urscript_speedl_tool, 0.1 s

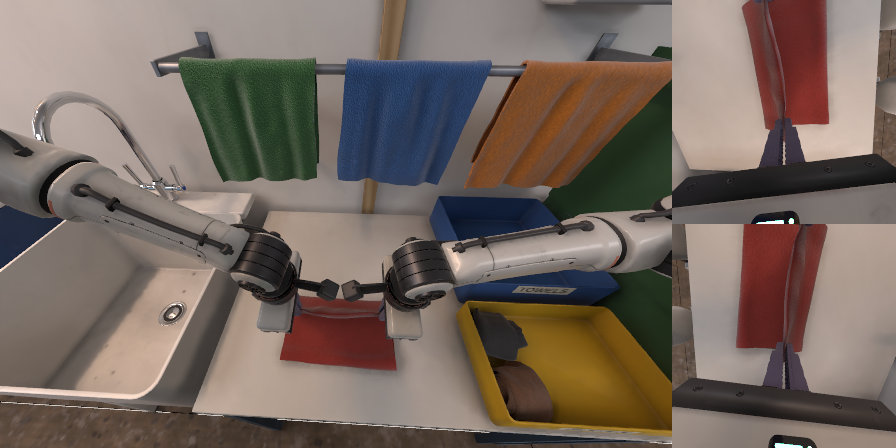R 108 490 210, 1 98 21, 6 -21 98, 5. L -91 489 220, 1 98 21, -5 21 -98, 5. Base. Head 0 45. Camera 1356, 0 71 71, 100 0 0

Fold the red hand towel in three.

speedl(in_tool([0.003, -0.103, 0.064, -0.12, 0.02, 0.01]), a=5) # right
rq_move(243) # right
speedl(in_tool([0.000, 0.099, 0.064, 0.14, -0.01, 0.00]), a=5) # left
rq_move(244) # left
set_base([0.000, 0.000, 0.00])
set_head([0.00, 0.00])
